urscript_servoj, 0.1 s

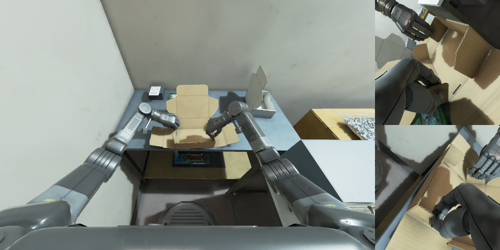R joints 37 19 -26 75 60 -90 -71, 491 -151 62, 6 -10 -99, -4 99 -10, 0, tips 17 40 124, 20 52 125, 6 53 124, -11 44 120, -27 50 109. L joints 44 15 -31 54 80 -71 -98, 562 85 52, 28 -23 -93, 17 97 -19, 0, tips 17 -45 121, 21 -57 125, 4 -57 124, -13 -57 123, -27 -57 109. Torso joints 397. Base. Head 0 50. Camera 70 -1 664, 64 0 -77, 0 -100 0
servoj([0.6432, 0.3390, -0.4569, 1.3176, 1.0484, -1.5672, -1.2426]) # right
rq_move(255) # right
set_thumb([0.017, 0.040, 0.124]) # right
set_index([0.020, 0.052, 0.125]) # right
set_middle([0.006, 0.053, 0.124]) # right
set_ring([-0.011, 0.044, 0.120]) # right
set_little([-0.027, 0.050, 0.109]) # right
servoj([0.7623, 0.2633, -0.5496, 0.9484, 1.3956, -1.2440, -1.7172]) # left
rq_move(255) # left
set_thumb([0.017, -0.045, 0.121]) # left
set_index([0.021, -0.057, 0.125]) # left
set_middle([0.004, -0.057, 0.124]) # left
set_ring([-0.013, -0.057, 0.123]) # left
set_little([-0.027, -0.057, 0.109]) # left
set_torso([0.397])
set_base([0.000, 0.000, 0.0000])
set_head([0.0000, 0.8720])

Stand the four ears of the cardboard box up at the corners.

servoj([0.6386, 0.3385, -0.4586, 1.3156, 1.0421, -1.5609, -1.2384]) # right
set_thumb([0.022, 0.068, 0.111]) # right
set_index([0.020, 0.040, 0.119]) # right
set_middle([0.005, 0.039, 0.116]) # right
set_ring([-0.012, 0.046, 0.121]) # right
set_little([-0.027, 0.051, 0.109]) # right
servoj([0.6475, 0.3135, -0.5677, 1.1735, 1.2815, -1.1000, -1.6304]) # left
rq_move(254) # left
set_thumb([0.018, -0.060, 0.115]) # left
set_index([0.020, -0.043, 0.120]) # left
set_middle([0.004, -0.054, 0.123]) # left
set_ring([-0.012, -0.052, 0.121]) # left
set_little([-0.027, -0.055, 0.109]) # left
set_base([0.000, 0.000, -0.0002])
